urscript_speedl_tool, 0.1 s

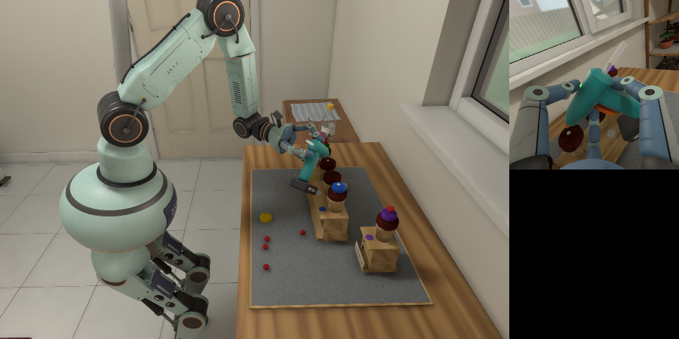R 158 494 828, 77 3 -64, -44 75 -49, 51, tips 0 -31 145, 31 18 146, -30 17 147. Base. Camera 1487, -2 56 83, 100 3 0

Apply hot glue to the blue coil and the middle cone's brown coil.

speedl(in_tool([0.081, 0.029, 0.042, -0.16, 0.20, 0.20]), a=5)
rq_move(189)
set_thumb([0.000, 0.000, 0.000])
set_index([0.014, 0.011, 0.001])
set_middle([0.000, 0.000, 0.000])
set_base([0.000, 0.000, 0.00])
